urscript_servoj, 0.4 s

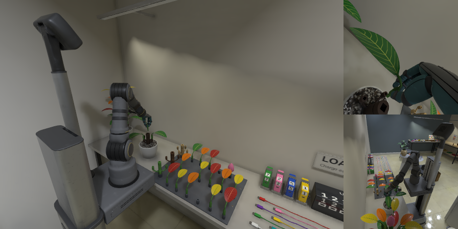R joints -30 13 10 110 -47 36 74, 455 242 235, 0 0 -100, 100 -3 0, 5, tips 13 30 104, 20 48 105, 5 47 105. Torso joints 581. Base. Camera -299 -597 715, 74 59 -34, 62 -78 -2
servoj([-0.5209, 0.2269, 0.1703, 1.9264, -0.8140, 0.6309, 1.2981])
rq_move(240)
set_thumb([0.013, 0.030, 0.104])
set_index([0.020, 0.048, 0.105])
set_middle([0.005, 0.047, 0.105])
set_torso([0.581])
set_base([0.000, 0.000, 0.0000])

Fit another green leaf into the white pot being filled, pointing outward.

servoj([-0.5994, 0.2858, 0.1758, 1.9379, -0.9102, 0.6129, 1.4335])
rq_move(255)
set_thumb([0.014, 0.034, 0.103])
set_index([0.020, 0.045, 0.104])
set_middle([0.005, 0.046, 0.104])
set_base([0.000, 0.000, 0.0002])
